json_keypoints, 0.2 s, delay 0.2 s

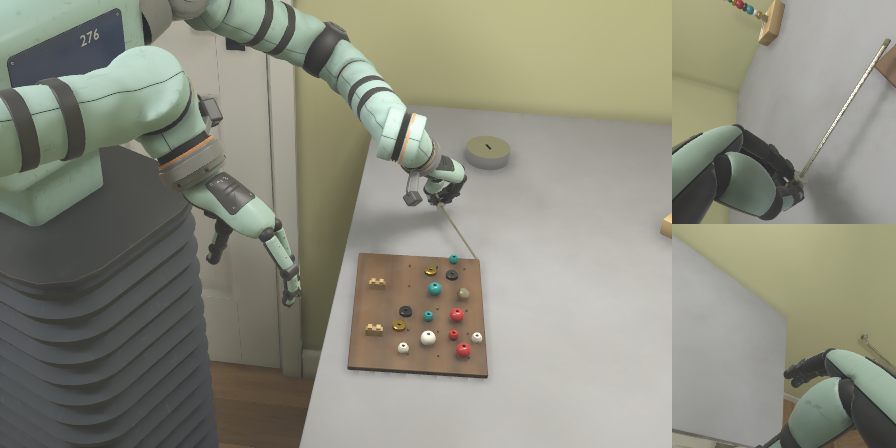R 483 -145 308, 0 0 -100, 100 0 0, 81, tips 13 -10 103, 18 89 104, 3 90 105. L 416 419 44, -30 22 -93, -60 -80 0, 0, tips 13 -34 103, 18 -46 105, 4 -46 104. Base. Camera 923 -671 875, -44 67 -60, 84 55 0
{"right": {"points": [483.4, -145.3, 428.3, 432.7, -145.2, 308.5, 533.3, -145.2, 308.2], "thumb": [12.6, -10.3, 103.3], "index": [17.8, 89.0, 104.3], "middle": [3.4, 89.6, 105.3]}, "left": {"points": [451.6, 391.7, 155.9, 410.1, 410.7, 44.5, 422.2, 426.6, 44.5], "thumb": [13.3, -33.6, 103.4], "index": [18.2, -46.0, 105.0], "middle": [3.7, -46.3, 104.4]}, "base": [0.0, 0.0, 0.000]}

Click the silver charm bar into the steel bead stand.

{"right": {"points": [483.2, -145.6, 428.3, 432.5, -145.4, 308.5, 533.1, -145.4, 308.2]}, "left": {"points": [434.3, 445.8, 171.2, 407.6, 444.8, 53.8, 419.3, 461.0, 52.7], "thumb": [13.4, -43.6, 100.4], "index": [17.2, -38.9, 101.9], "middle": [3.2, -43.5, 102.7]}}
